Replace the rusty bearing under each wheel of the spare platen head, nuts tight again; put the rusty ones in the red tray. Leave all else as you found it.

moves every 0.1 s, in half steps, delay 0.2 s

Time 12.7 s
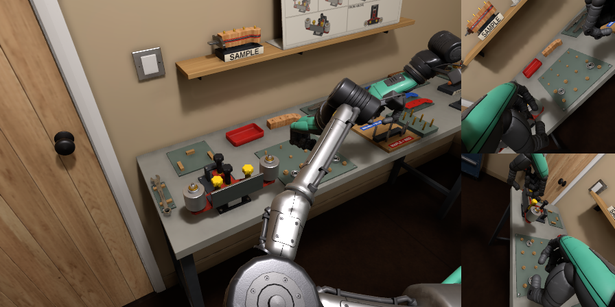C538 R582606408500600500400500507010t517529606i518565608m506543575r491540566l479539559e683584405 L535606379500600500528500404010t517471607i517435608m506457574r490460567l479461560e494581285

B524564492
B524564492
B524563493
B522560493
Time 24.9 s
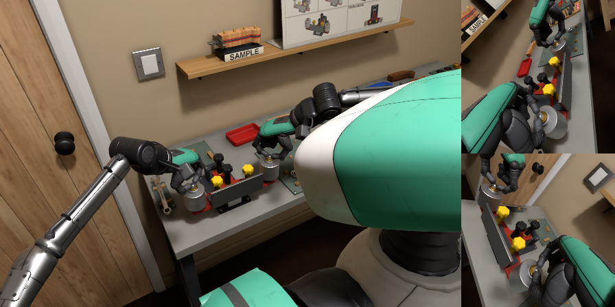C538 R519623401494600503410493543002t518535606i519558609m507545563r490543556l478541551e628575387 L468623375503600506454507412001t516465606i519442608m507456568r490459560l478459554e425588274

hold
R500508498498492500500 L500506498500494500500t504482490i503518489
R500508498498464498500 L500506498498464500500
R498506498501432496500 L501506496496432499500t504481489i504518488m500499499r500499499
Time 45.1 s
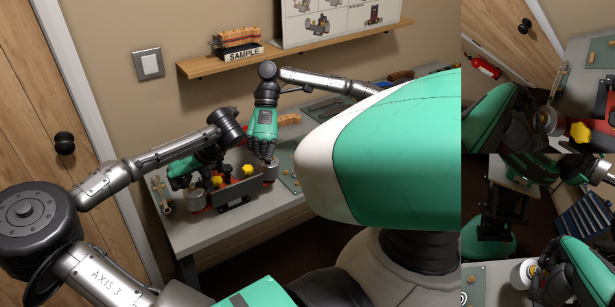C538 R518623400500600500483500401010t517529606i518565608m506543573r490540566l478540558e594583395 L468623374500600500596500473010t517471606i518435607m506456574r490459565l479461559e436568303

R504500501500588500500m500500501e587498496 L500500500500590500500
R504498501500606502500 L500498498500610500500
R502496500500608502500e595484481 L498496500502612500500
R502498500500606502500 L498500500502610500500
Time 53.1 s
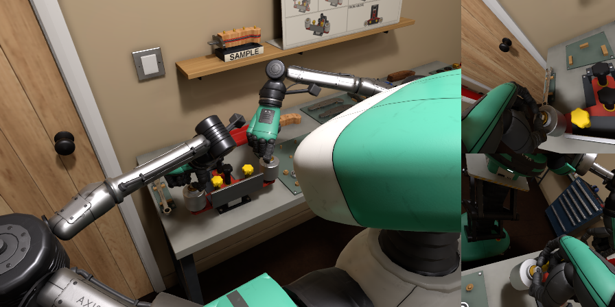C538 R518623400500600500467500406005t517533606i519559608m506544564r490541557l478541552e598582395 L468622374500600501583500444003t517466606i518440607m507456568r491458560l478460554e431574296

Rt500498500m500500506r500498503l501497503 Li499497500m500500503r499500502l500500502
R500498500500506500500i499503500m500500506r500499506l500499505 L500500500500504500500m500500504r499500503l500500503
R500500500500540500500i499500500m500500506l500500503 L500500500500528500500m499500504l500500502e492500473
R502500500500580502500m500500504l500500502 L500500500500558500500r500500502l500500502
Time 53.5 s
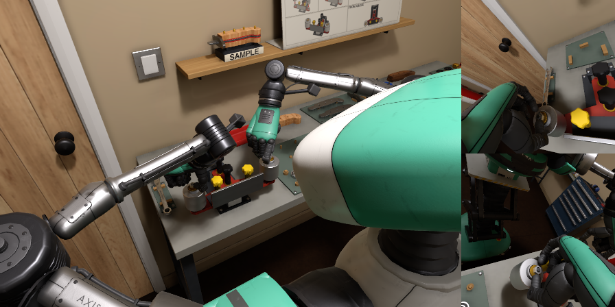C538 R518623400500600500466500406011t517529606i518565608m506544568r490540560l479539554e599581395 L468623374500600500583500444009t517470606i518436607m507456570r490459562l478460556e431574296

R504498501500600502500m500500503r500500502l501500502 L500498498500576500500m500500502r500500502
R504500501500606502500r500500502 L500500498500580500500t500501500
R502498502500606502500l500500502e580480474 L498498502502578500500m500500501r500501501l501501501
R502498500500602502500 L498500502502576500500r500501501e489518448
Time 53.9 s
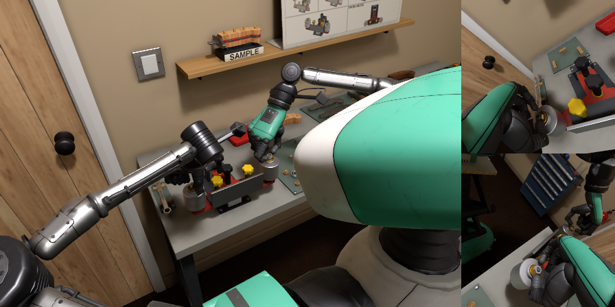C538 R518623400501600500420501440011t517529607i517565608m506544573r490540564l479539558e616580392 L468623374500600499552499415009t517470606i518435607m506457574r490459565l478460558e427577284

R502500498500598502500r500500501l500500501 L500500502502574500500
R502496498499594504500 L500496502502570500500
R502498498499594504500e508466487 L500498500500568498500
R502500498500596502500 L500498502500570498500
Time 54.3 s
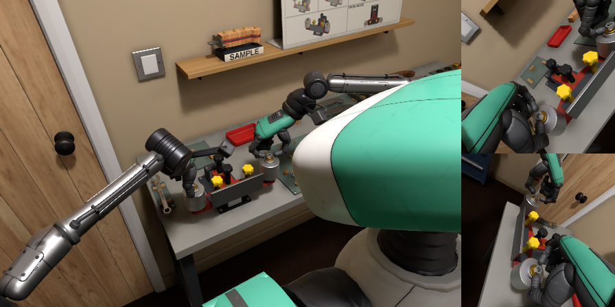C538 R518623400501600500400501501011t517529607i517565608m506544574r490540566l478539559e625576388 L468623375499600500505500400010t517471606i518435607m506457574r490460566l479461559e426580277

R502500500500598500500e466458501 L498500502502574500500
R500500500498602500500 L500502502502576500500
R500500498498606500500e420450507 L500500502500578500500
R500500498500606500500 L502500502500580500500
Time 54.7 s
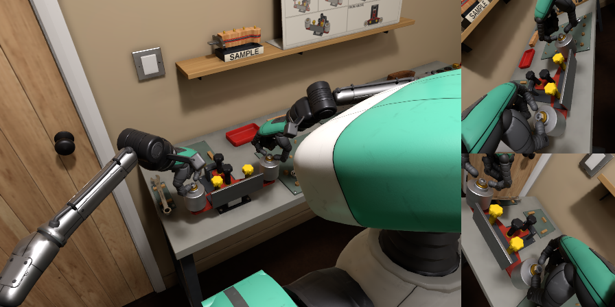C538 R519623400500600500425500566011t517529607i517565608m506544574r490540566l478539559e623568387 L468623375500600500455500411010t517471606i518435607m506457574r490460566l479461559e425583276

R500498500500608500500t500505500i501496500 L502500500502580500500t500496500i500504500e509506556
R500500498498608500500i501495500 L502500500502578500500
R501500496498590498500i500495500e408482496 L502498500500566500500i500505500
R501500496501548496500t500502500i500495500 L502500500500536502500t500498500i500505500
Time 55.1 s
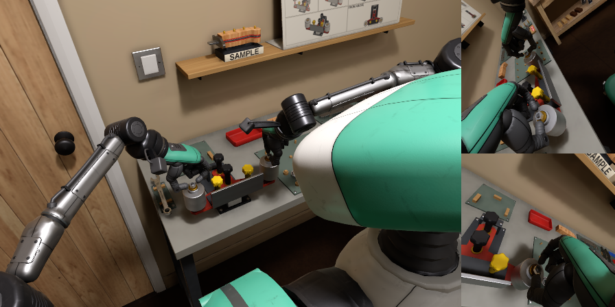C538 R519623400499600500492500600009t517530607i518564608m506544574r490540566l478539559e605560388 L468623375500600500413500450009t517470606i518436608m506457574r490460566l479461559e426585285

R500498498500514498500t500501500i500495500 Lt500498500i500505500
Rt500499499i500498499 L500500498500498500500i500501500
R500500498498482500500t501505496i502494495m500500498r500501498l500500498 L500500500500478500500t500497501i500499500
R498502500500444498500t501511493i502489492m500500497r500500497l501500497 L496500499500440500500t500501500i500502499
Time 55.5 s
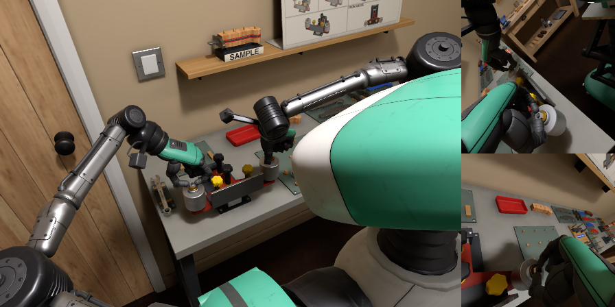C538 R519623400499600500533500594003t517533607i518559609m506544574r490540566l478539559e594557388 L469623375500600500402500478002t517466606i518441608m506457574r490460566l479461559e428586293

R500500500500414498500t502512493i503487492m500500497r500500497 L496500497500406500500t501498499i501505498m500500499r500500499l500500499e486486427
R500498500502404500500t502513494i503485493m500500497r500500497l501501497 L499500496500394500500m500500497r500500498l500500498
R500498500502404500500t502514493i503485492m500500497r500500497e591532496 L499500496500394500500t501497498i501506497r500500497
R500500500500406498500m500500497r500500497l500501498 L499500496500398498500i501506497m500500497l500500498
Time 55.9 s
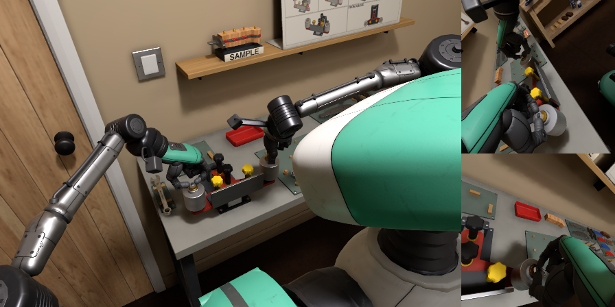C538 R519623400500600500498500600002t518534605i518558607m506544571r490540564l479539557e603559388 L468623375500600499418499442002t517465606i518441608m506457574r490460566l479461559e426585284

R500500498500408498500m500500497r500500497l500500498e572538491 L499500496500400498500t500496498i501507497r500499498
R498500498500408500500 L501500496500398500500m500500498r500499498l501499498
R498500498500406500500m500500497r500501497l500501498 L501500496500396500500t500495498i501508496m500500498
R498500498500406500500e524530499 L501500496500396500500t501494497r500500498e513468552
